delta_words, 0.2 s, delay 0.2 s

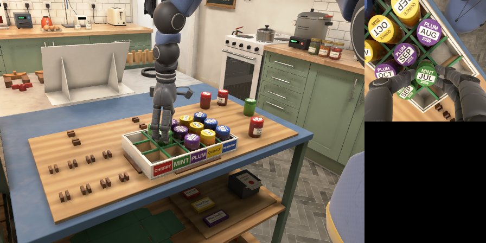R -39 430 813, 0 100 0, -20 0 -98, 40, tips 0 -31 176, 15 32 178, -15 31 178. Base. Camera 525, 2 43 90, 100 -5 0

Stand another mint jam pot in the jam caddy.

R down 6 tipaway 0 close 15t500521493i500482495m500483495
